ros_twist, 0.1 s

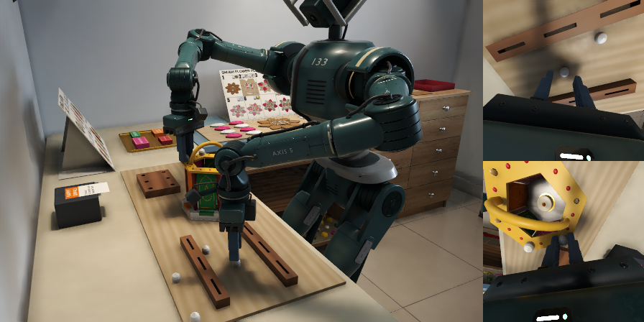R 482 -35 949, 0 0 -100, 87 50 0, 16. L 475 284 833, -1 0 -100, -51 -86 0, 38. Base. Camera 754 944 1294, -39 -86 -34, -91 41 -1

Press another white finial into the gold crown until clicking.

right_twist: {linear: {x: 0.001, y: 0.001, z: -0.011}, angular: {x: 0.00, y: 0.00, z: 0.00}}
right_gripper: {position: 0.000}
left_twist: {linear: {x: 0.000, y: 0.000, z: 0.000}, angular: {x: 0.00, y: 0.00, z: 0.00}}
left_gripper: {position: 0.038}
cmd_vel: {linear: {x: 0.000, y: 0.000}, angular: {z: 0.00}}
